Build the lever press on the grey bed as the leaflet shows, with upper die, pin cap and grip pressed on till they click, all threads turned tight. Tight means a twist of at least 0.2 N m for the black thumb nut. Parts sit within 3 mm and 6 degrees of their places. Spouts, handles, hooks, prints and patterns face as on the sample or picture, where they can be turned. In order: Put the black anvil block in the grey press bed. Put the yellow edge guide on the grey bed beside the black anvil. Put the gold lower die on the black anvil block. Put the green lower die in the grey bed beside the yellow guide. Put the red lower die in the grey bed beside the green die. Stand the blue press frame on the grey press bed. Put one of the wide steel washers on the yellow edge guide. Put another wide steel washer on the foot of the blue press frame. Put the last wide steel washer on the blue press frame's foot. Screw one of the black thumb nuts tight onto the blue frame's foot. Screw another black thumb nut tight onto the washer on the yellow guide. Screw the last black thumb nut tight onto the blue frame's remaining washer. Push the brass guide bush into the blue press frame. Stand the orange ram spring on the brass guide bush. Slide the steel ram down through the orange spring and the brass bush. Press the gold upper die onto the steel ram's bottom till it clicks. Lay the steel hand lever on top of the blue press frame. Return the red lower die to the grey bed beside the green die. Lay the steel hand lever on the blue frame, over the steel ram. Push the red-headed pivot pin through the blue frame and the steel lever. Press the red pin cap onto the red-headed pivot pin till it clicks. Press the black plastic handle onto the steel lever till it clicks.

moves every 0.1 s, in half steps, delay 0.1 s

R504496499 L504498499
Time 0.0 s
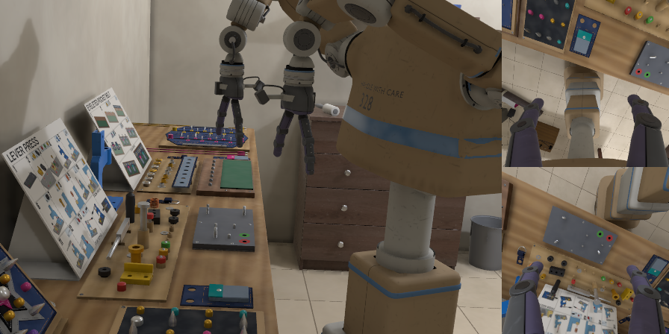C514 R488572637500600500538500408126t500426646i500574647e513474678 L523566559500600500462500592126t500575646i500426647e548485512

R503496500
R501496504498504501500
R498496514500510503500
R497496522498518504500e513504520
R496496531495524504500e521504527
R497496538494532505500e527510537
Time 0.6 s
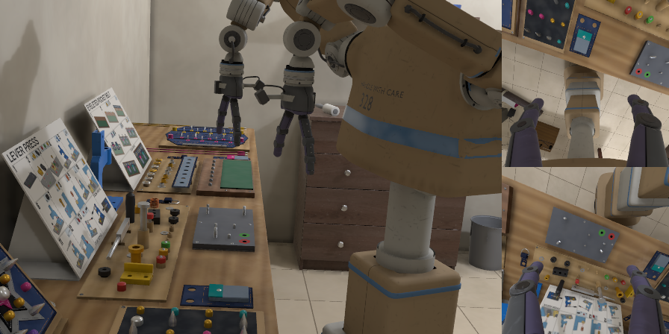C514 R487572640498600498530499405126t500426646i500574647e517475682 L523566559500600500462500592126t500575646i500426647e548485512

R500498546494538505500e530516545
R505504545491542502500e533524548
R509510544487546500500e536534553 L503498498
R514518540486548498500e536544556
R519528531483548495500e535554557
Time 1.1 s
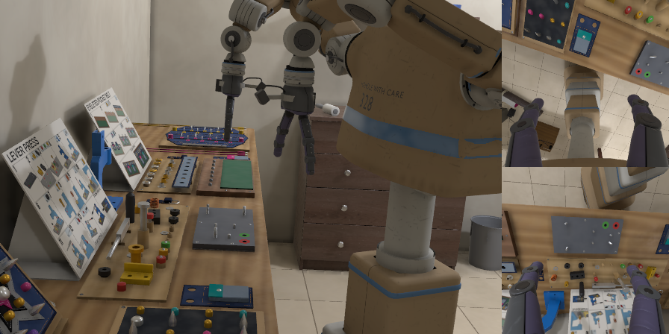C514 R487573651495599490495490401126t500426646i500574647e526482696 L523566559500600500462500592126t500575646i500426647e548485512

R525538516479548493500
R530544496479544489500e522576547
R534548478479540486500e511582537
R536552459476536483500e502592529
R537552440477530480500e490594516
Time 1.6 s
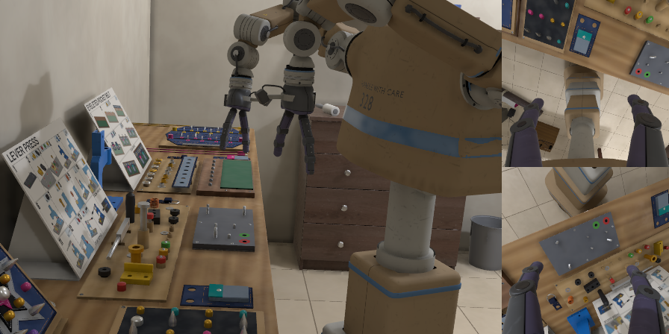C514 R493585651497596473455475414126t500426646i500574647e532502707 L523566559500600500462500592126t500575646i500426647e548485512

R539550423478522479500e474596503
R542546414483514478500e461590490
R539534408487508480500e450578478
R541528409492502481500e443568466
R539522413498496484500e433548454
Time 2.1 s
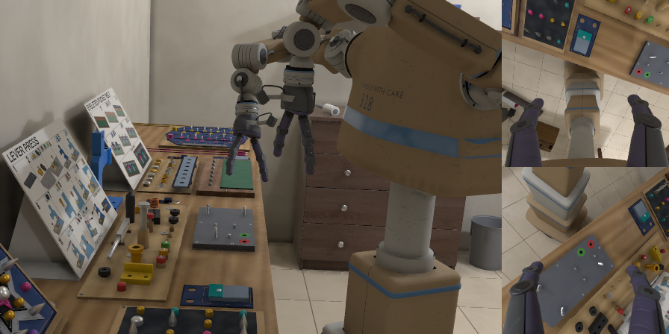C514 R503597631510590458438472427126t500426646i500574647e521523704 L523566559500600500462500592126t500575646i500426647e548485512

R535518424504492489500e431530448
R530512441509490493500e430510440
R525510457515488496500e433496438
R517506474520488502500e438482437
R509506488522490505500e446468441
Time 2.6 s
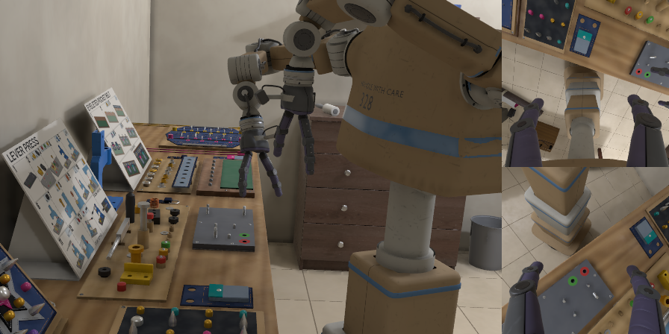C514 R510601616519591464441481421126t500426646i500574647e507527692 L523566559500600500462500592126t500575646i500426647e548485512

R498504501523492510500e454462442
R490500513524494511500e462456448
R484498518524496514500e469452451
R480496523522498515500e478454456
R477492523521498517500e482458461
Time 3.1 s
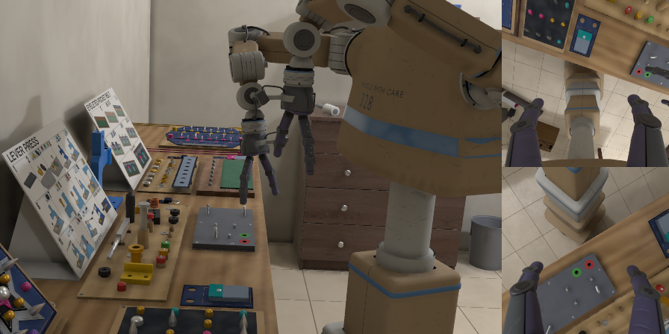C514 R508603618512598486448494415126t500426646i500574647e495514675 L523566559500600500462500592126t500575646i500426647e548484512

R479492525518498514500e488464469
R480488520514500512500e493468475
R484492515512500509500e494476482
R492494509508500507500e496486485
R497494502
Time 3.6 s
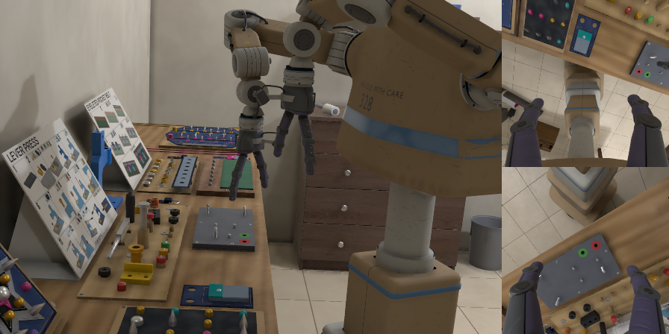C514 R502601623502600499448500414126t500426646i500574647e493508670 L523566559500600500462500592126t500575646i500426647e548485512

hold
hold
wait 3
R506494498
R508494497
R506496498
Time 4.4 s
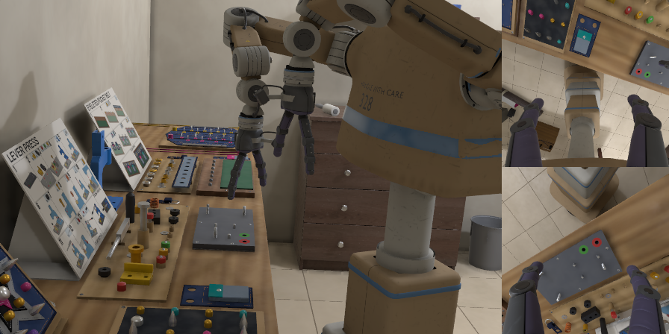C514 R502601624501600500449500414126t500426646i500574647e493506669 L523566559500600500462500592126t500575646i500426647e548485512

hold
hold
R483502508500494500500t500512500i500488500
R461510518500486500500
R429520533500472500500t500511500i500489500
R407526543500458500500t500507499i500490499
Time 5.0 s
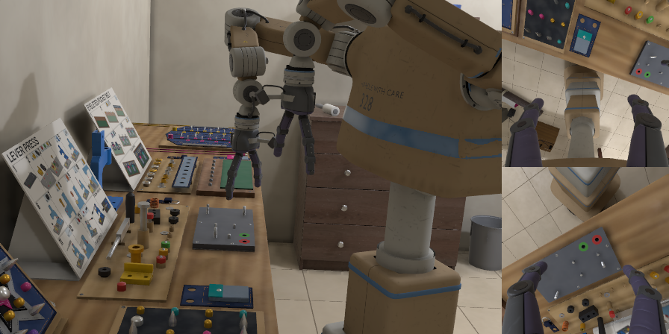C514 R496602626501600500454500411109t500436646i500563647e494509674 L523566559500600500462500592126t500575646i500426647e548485512

R390532551501444502500t500506500i500489500
R387534554500438503500t500505500i500489500
R384534553500440503500t500506500i500495500
R382534554500448503500t500507500i500496500
R384532553501462504500t500508500i500497500
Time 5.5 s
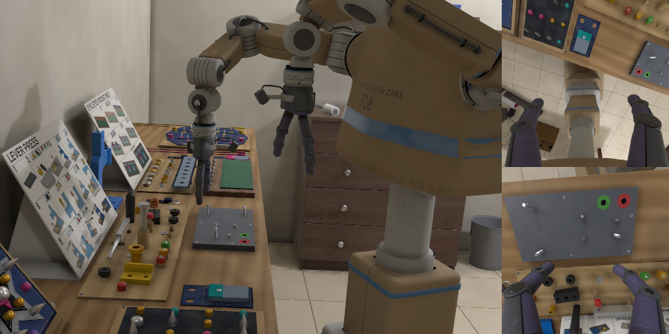C514 R467612639502600500501500400088t500446646i500550647e494513674 L523566559500600500462500592126t500575646i500426647e548485512

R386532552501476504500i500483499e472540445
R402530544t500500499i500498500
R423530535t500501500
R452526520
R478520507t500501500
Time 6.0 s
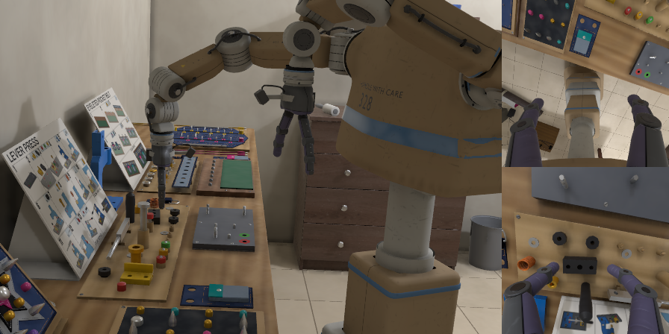C514 R442621651501600500516500401077t500451646i500545647e489523660 L523566559500600500462500592126t500575646i500426647e548485512

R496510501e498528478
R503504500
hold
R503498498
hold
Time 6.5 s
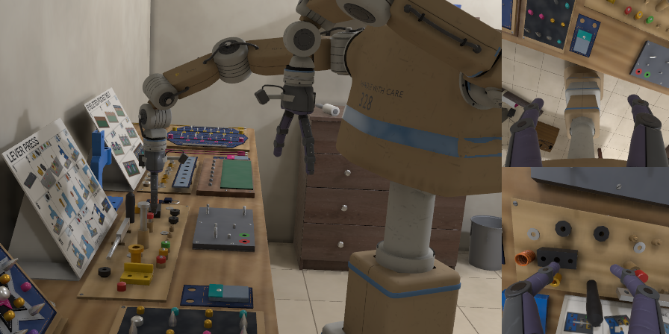C514 R440624652500600500515500401078t500452646i500547647e489527658 L523566559500600500462500592126t500575646i500426647e548485512

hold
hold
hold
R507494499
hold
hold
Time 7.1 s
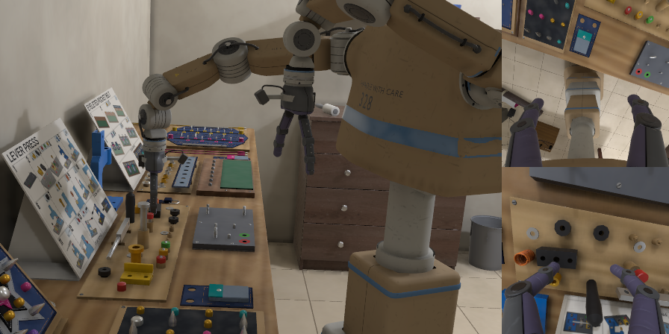C514 R440624652500600500515500401078t500452646i500547647e489527658 L523566559500600500462500592126t500575646i500426647e548485512

hold
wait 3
R507492502500490500500t500512500i500489500
R507490505500478500500
R505486509499460498500t500511500i500488500
R504486512497446500500t500510500i500489500
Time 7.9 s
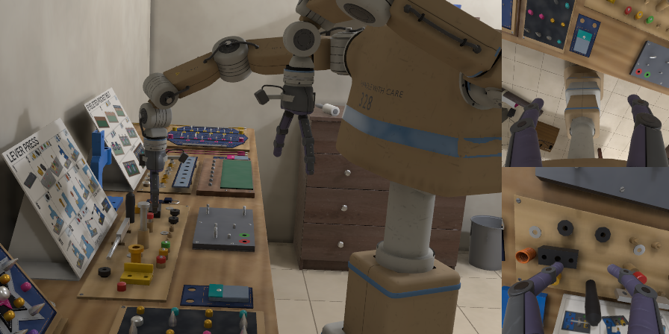C514 R440623652500600500525500403059t500462646i500538647e489525659 L523566559500600500462500592126t500575646i500426647e548485512

R504486515497436500500t500510498i500485497e500502500
R504488515497430500500t500503500i500496500e500508497
R504490515498428501500t500510498i500484496e499508498
R504490515498428501500t500522493i500470488e499506496
R505492516500428503500t500500501i500502501e500506500
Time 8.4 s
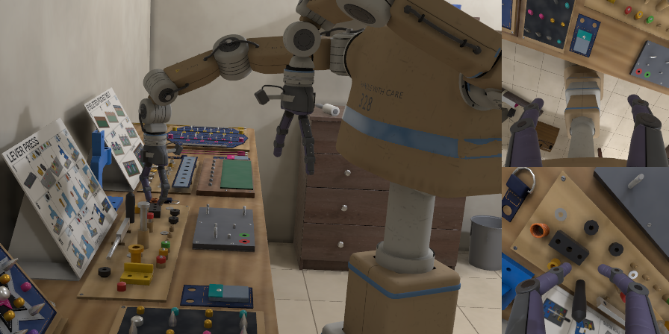C514 R440621656501600498575498434031t500474645i500522645e489525661 L523566559500600500462500592126t500575646i500426647e548485512

R505496516501430502500e498508494
R505500519501430502500t500486504e498508494
R505502516501432502500e498510494
R503502513502442503500e501512494
R505506509502456503500i500502500
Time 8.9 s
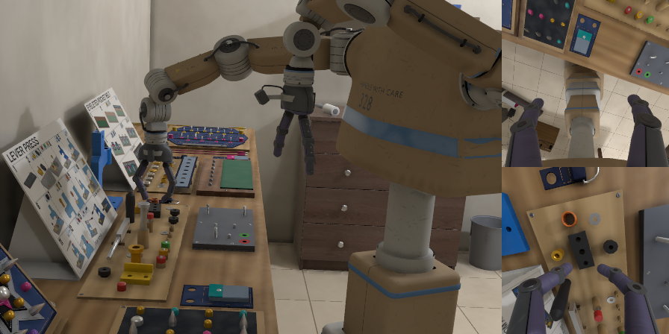C514 R439621661501600499599499484039t500471646i500527647e490526661 L523566559500600500462500592126t500575646i500426647e548485512

R505506503501468502500
R506502501500480500500
R506498498
R506498498500496500500
hold
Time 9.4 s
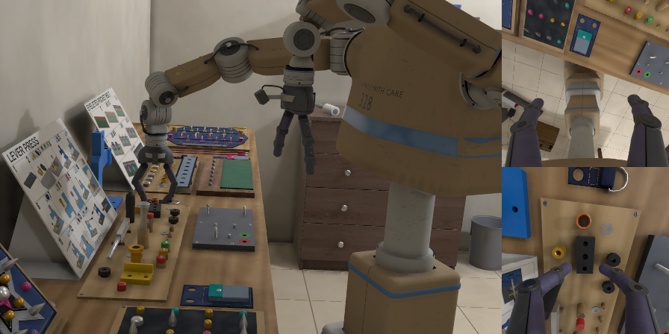C514 R439623662500600500600500510041t500471646i500529647e490527661 L523566559500600500462500592126t500575646i500426647e548485512

hold
hold
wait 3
R504512499501502502500
R504528499
R504532499
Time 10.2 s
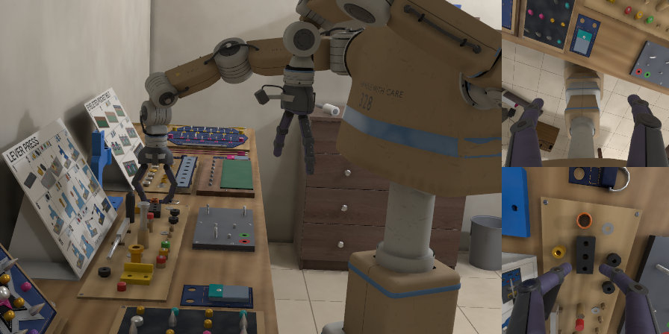C514 R439625662500600500600500510041t500471646i500529647e490530659 L523566559500600500462500592126t500575646i500426647e548485512

R504524499
R506510498
hold
hold
hold
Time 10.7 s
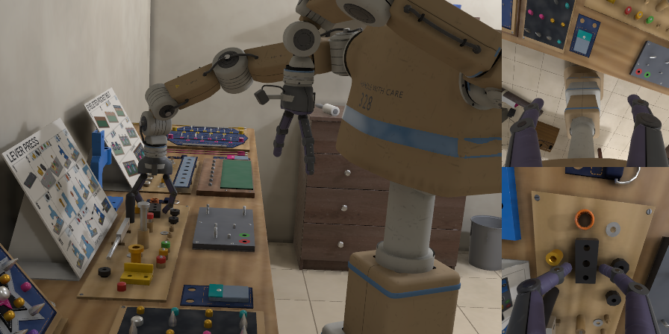C514 R439630662500600500600500510041t500471646i500529647e490533657 L523566559500600500462500592126t500575646i500426647e548485512

Rt500511500i500488500
hold
Rt500502500i500495499
Rt500509497i500484494
Rt500519492i500470486
Rt500526488i500463481
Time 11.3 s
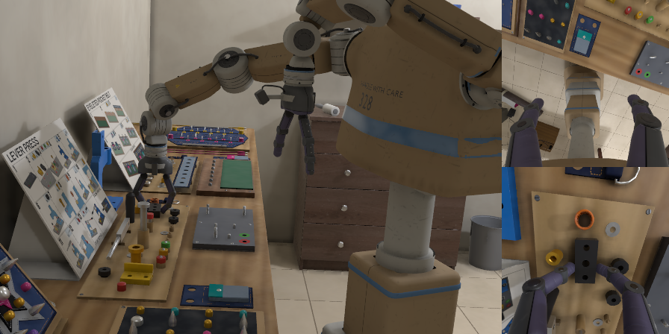C514 R439630662500600500600500510027t500477646i500521646e490533657 L523566559500600500462500592126t500575646i500426647e548485512

R509486498500498500500
R510470497500494500500t500526488i500463481
R527456489500482500500
R553448476500464500500e517450573
R575446466500446500500
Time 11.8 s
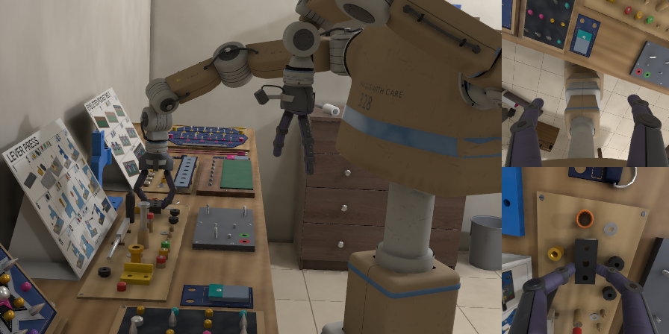C514 R442625661500600500598500519025t500479645i500521646e492525667 L523566559500600500462500592126t500575646i500426647e548485512

R587452459500434500500
R594464454499426498500
R592474455499424498500
R592480455499422498500
R592486458500424497500
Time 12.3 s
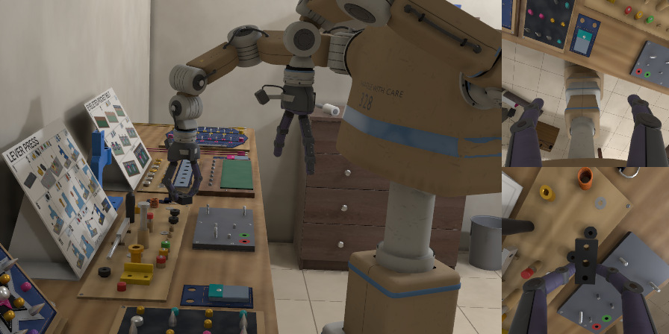C514 R463616651499600500570501571025t500479645i500521646e499517682 L523566559500600500462500592126t500575646i500426647e548485512

R593492457500424497500
R595498456499426498500
R589508458499434498500e492502493
R580520462500444500500e488506481
R557524473500460500500
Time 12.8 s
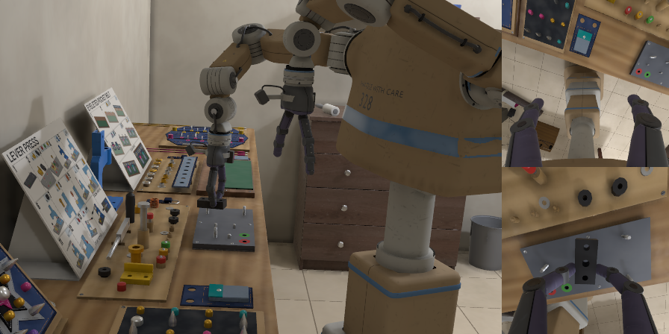C514 R486617640499600500515501599025t500479645i500521646e499517682 L524566559500600500462500592126t500575646i500426647e548485512

R532522485499476498500
R513514494500488497500
R506506498
R503500498500498500500
hold
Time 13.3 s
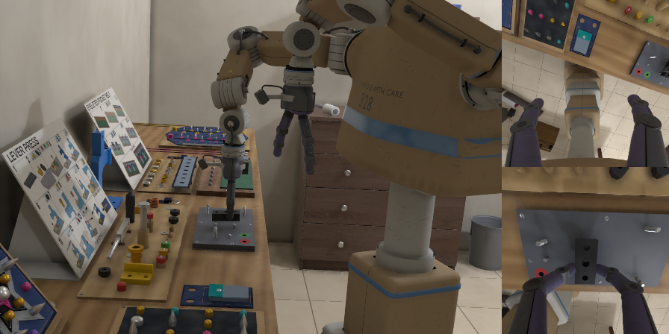C514 R491622638500600500498500600025t500479645i500521646e497520680 L523566559500600500462500592126t500575646i500426647e548485512

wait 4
R502496499
hold
R502496499
R502494499
hold
hold
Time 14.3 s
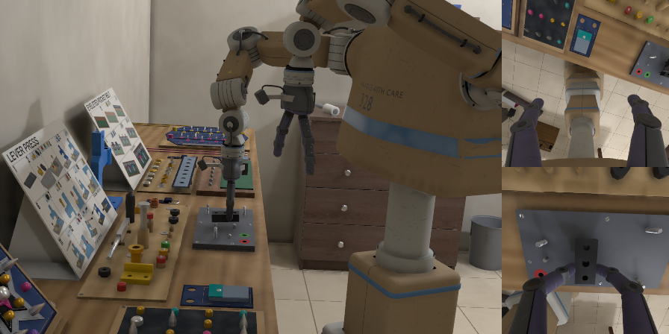C514 R491622637500600500498500600025t500479645i500521646e497520680 L523566559500600500462500592126t500575646i500426647e548485512

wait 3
R503496500500500503500
R504498499501500504500
R504500499502500506500
R503502498501500507500
R503504498501500507500
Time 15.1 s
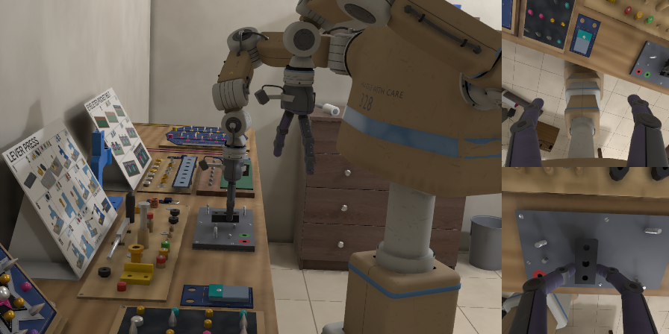C514 R491623637496600500498500600025t500479645i500521646e497520680 L523566559500600500462500592126t500575646i500426647e548485512

R503506498
R503506498e501514502
R504506499e504516505
R503506500e504518502
R503508500e501510502
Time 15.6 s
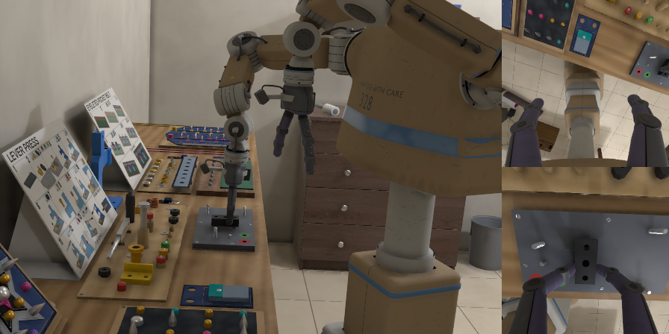C514 R491625637495600500498500600025t500479645i500521646e498523680 L523566559500600500462500592126t500575646i500426647e548485512

R502506499
R504504499
R503502498
hold
hold
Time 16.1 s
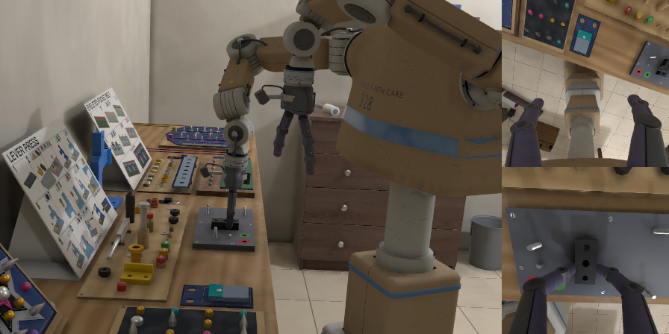C514 R491628637495600500498500600025t500479645i500521646e498525680 L523566559500600500462500592126t500575646i500426647e548485512

hold
R503498500t500514495i500480493
Rt500501500i500499500
R503496500t500498500i500502500
Rt500496500i500504500
hold
Rt500498500
Ri500502500
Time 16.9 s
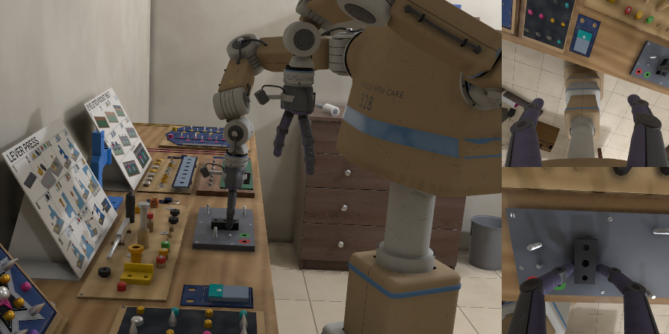C514 R491628637495600500498500600034t500474645i500525646e498525680 L523566559500600500462500592126t500575646i500426647e548485512

Rt500498500i500502500
R503488498
R502474499
R497462492500498503500i500501500
R488454481499496506500
R470450462498494507500
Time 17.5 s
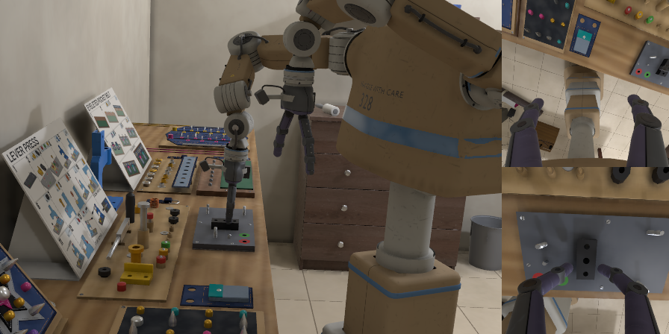C514 R490622636493600500497500600038t500472645i500527646e498523681 L523566559500600500462500592126t500575646i500426647e548485512

R449448441497492510500
R435446427496488514500
R431444419495486517500
R428442419495486517500e477468445
R430444420495488517500e479466440
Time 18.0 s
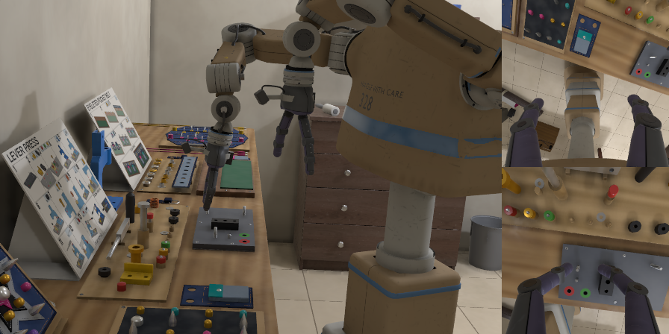C514 R473608618482598495486503599038t500472645i500527646e492515668 L523566558500600500462500592126t500575646i500426647e548485512

R437450427495490517500
R449458438497492512500
R461466454497494510500
R476478470
R489486483
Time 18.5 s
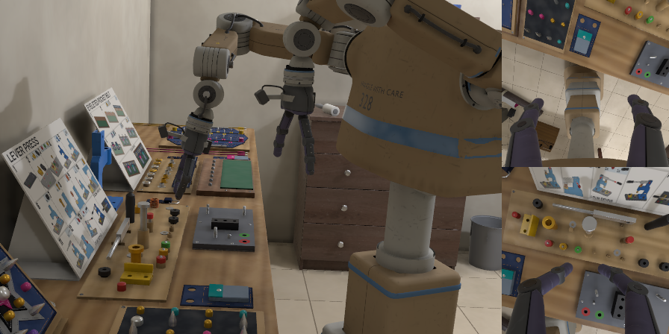C514 R461599604474596491480504598038t500472645i500527646e489510659 L523566558500600500462500592126t500575646i500426647e548485512

R497492492
hold
hold
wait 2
B501497498
B504490492
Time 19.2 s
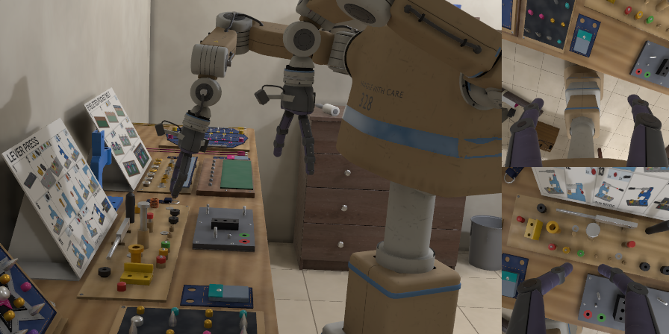C514 R459598603473596491480504598038t500472645i500527646e489510657 L523566559500600500462500592126t500575646i500426647e548485512

B508479483
B513467473
B517455465
B519448459
B521441454
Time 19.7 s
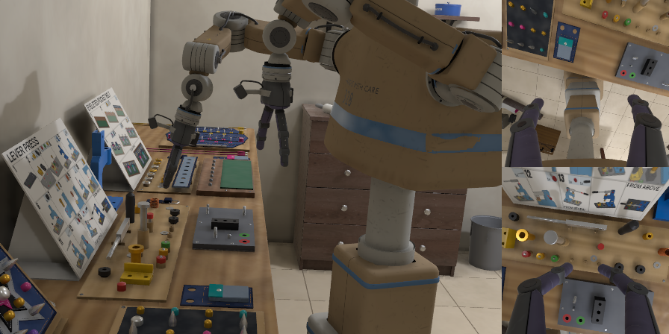C514 R449599630473596494490504599038t500472645i500527646e484510682 L509566580500600500471500596126t500575646i500426647e529485532

B523437450
B523435449
B523435449
B521440453
B520446457
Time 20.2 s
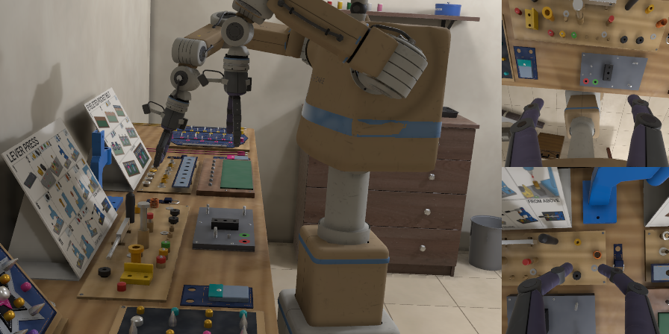C514 R439599681472596498507504600038t500472645i500527646e482510725 L488566621500600499488501599126t500575646i500426647e500485569

B517453462
B514463470
B510474480
B505486490
hold
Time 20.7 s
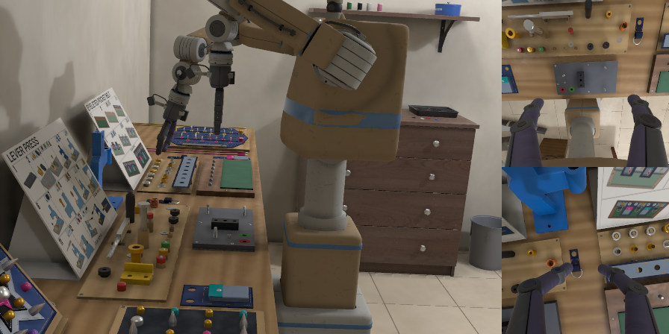C514 R437599708472596501516504599038t500472645i500527646e483509746 L481566644500600499497501600126t500575646i500426647e487485589

hold
hold
hold
hold
hold
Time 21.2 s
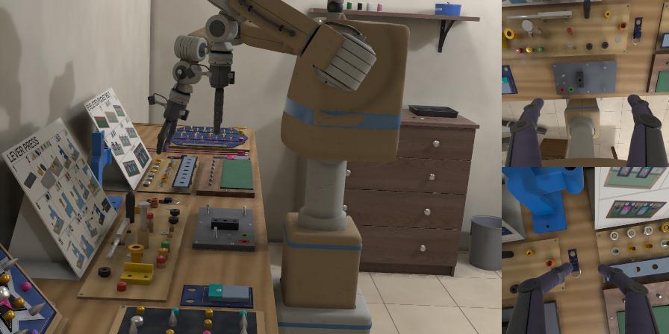C514 R437598708472596501517504599038t500472645i500527646e484510748 L481566644500600500498500600126t500575646i500426647e487485592

hold
hold
R503496498 L497508480t500493500i500507500e496498488
L489520460t500488500i500512500e492494468
L477532432t500488500i500512500e487492444
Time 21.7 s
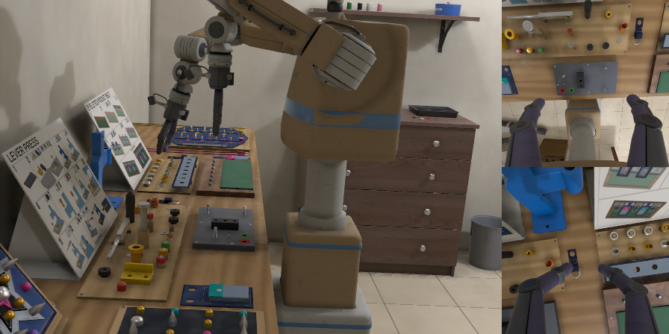C514 R437598708472596501516504599038t500472645i500527646e484510748 L479568640500600500498500600119t500568646i500433647e486484588

L467544406500502500500t500491500i500511500e479504425
L462550390t500493500i500511500e473518411
L461554386500502500500t500495500i500511500e477528409
L460554384500502500500t500495500i500511500
L461554386500504500500t500494500i500511500
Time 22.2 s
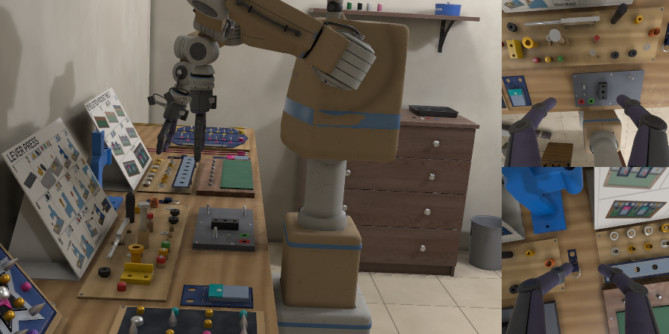C514 R437598708472596501516504599038t500472645i500527646e484510748 L470580617500600500499500600092t500557646i500448647e482486571

L459554387t500493500i500511500e492544412
L460558384t500492500i500511500
L459560387500502503500t500492500i500511500
L461558389500504503500t500492500i500505500
L461562389t500492500i500504500
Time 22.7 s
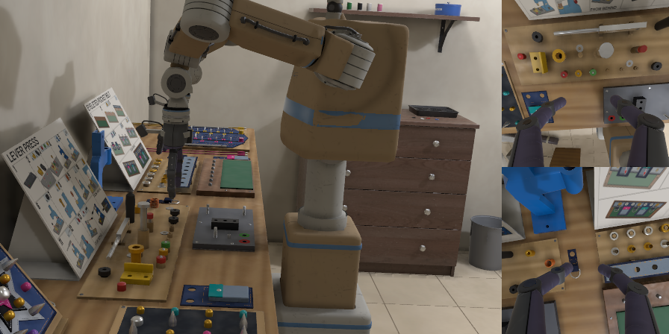C514 R437598708472596501516504599038t500472645i500527646e484510749 L459597586500600500502500600064t500544646i500464647e481499544

L459564390498502501500t500492500
L461568396500502500500t500497500i500507499e510558451
L465570400t500485497i500526493e509562463
L472566420500502503500t500495499i500506499e507560474
L480560439t500498500i500494501
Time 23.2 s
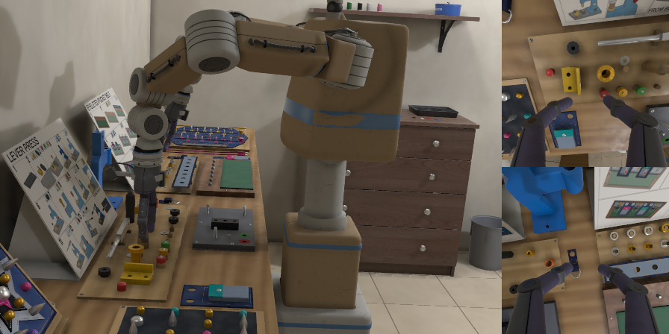C514 R437598708472596501516504599038t500472645i500527646e484510749 L449615560501600500503500600033t500530645i500481644e484513533

L488542466500502503500
L496526485
L500514497e498520504
Le498518501
L503500500
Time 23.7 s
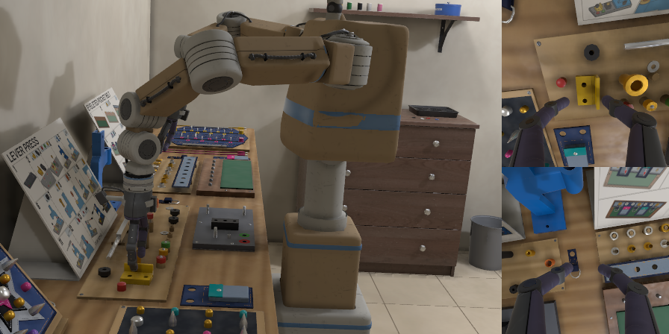C514 R437598708472596501517504599038t500472645i500527646e484510748 L447622555500600500504500600050t500534646i500467647e485519532

hold
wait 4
L503496500
L506494501
hold
hold
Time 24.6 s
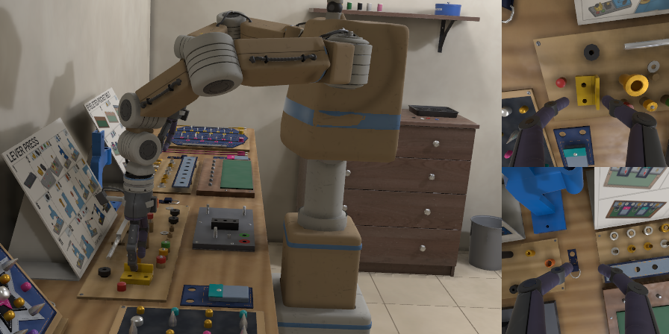C514 R437598708472596501516504599038t500472645i500527646e484510748 L447622555500600500504500600050t500534646i500467647e485519531

hold
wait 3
L498508504500498500500
L495522509
L496532508
L500536503
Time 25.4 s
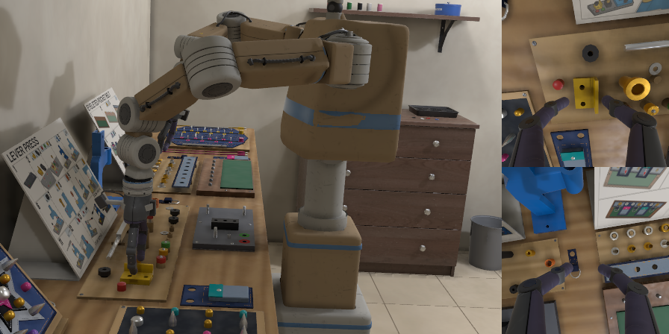C514 R437598708472596501517504599038t500472645i500527646e484510748 L446626556500600500503500600050t500534646i500467647e484522534

L503530500
L503520500498500501500
L503508500
hold
hold
